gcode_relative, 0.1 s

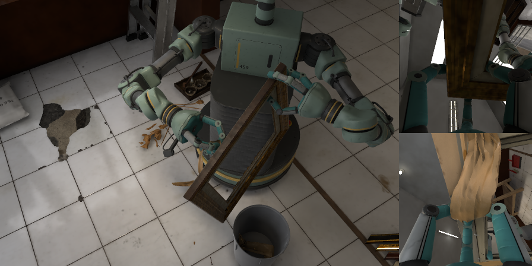R 638 -22 974, 42 91 2, -77 37 -52, 0, tips 0 -6 132, 8 -1 132, -2 7 133. L 434 81 1033, -41 -91 1, 52 -24 -82, 76, tips 0 46 146, 33 -25 146, -46 -19 146. Camera 1131 64 1713, -57 -16 -81, -26 97 -1

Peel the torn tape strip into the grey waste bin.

T1 G91 G1 X0.0 Y0.0 Z0.0 A0.0 B0.0 C0.0 S24.2
T2 G91 G1 X0.0 Y0.0 Z0.0 A0.0 B0.0 C0.0 S60.7
